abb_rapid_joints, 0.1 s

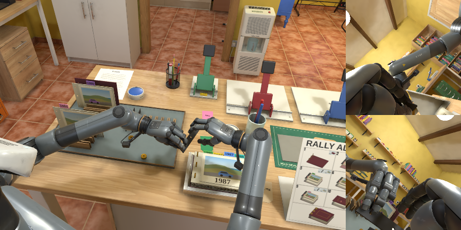R joints 48 33 -10 70 120 -80 -67, 643 -81 194, 3 75 -66, -2 66 75, 36, tips 16 20 123, 26 73 125, 6 73 124, -13 40 66. L joints 42 42 -33 101 122 -39 -67, 583 -51 175, 24 -74 -62, 5 65 -76, 0, tips 17 -41 123, 24 -54 125, 6 -54 124, -14 -43 57. Torso joints 555. Base. Camera 12 -329 870, 66 37 -65, 50 -86 3
T_ROB_R: MoveAbsJ [47.9,32.9,-10.1,70.1,119.5,-80.3,-67.2], vmax, fine, tool0;
T_ROB_R: g_MoveTo 36.0;
T_ROB_R: Set_thumb [16.4,20.4,123.5];
T_ROB_R: Set_index [25.9,73.0,124.6];
T_ROB_R: Set_middle [5.6,72.8,124.4];
T_ROB_R: Set_ring [-13.1,40.4,66.5];
T_ROB_L: MoveAbsJ [41.9,42.1,-33.4,101.0,121.7,-39.0,-67.5], vmax, fine, tool0;
T_ROB_L: g_MoveTo 0.0;
T_ROB_L: Set_thumb [16.6,-40.7,123.1];
T_ROB_L: Set_index [24.1,-53.8,124.7];
T_ROB_L: Set_middle [5.6,-54.0,123.8];
T_ROB_L: Set_ring [-13.6,-42.9,56.7];
Set_torso [554.6];
Set_base [0.0,0.0,0.0];

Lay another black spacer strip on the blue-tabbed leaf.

T_ROB_R: MoveAbsJ [47.3,31.3,-10.9,70.0,118.4,-79.1,-68.4], vmax, fine, tool0;
T_ROB_R: g_MoveTo 35.9;
T_ROB_R: Set_thumb [16.5,20.9,123.5];
T_ROB_R: Set_index [25.9,73.1,124.6];
T_ROB_R: Set_middle [5.6,72.9,124.3];
T_ROB_R: Set_ring [-13.3,40.5,65.9];
T_ROB_L: Set_thumb [22.8,-70.9,107.9];
T_ROB_L: Set_index [23.1,-35.7,116.0];
T_ROB_L: Set_middle [5.6,-40.3,115.8];
T_ROB_L: Set_ring [-13.4,-42.5,56.7];
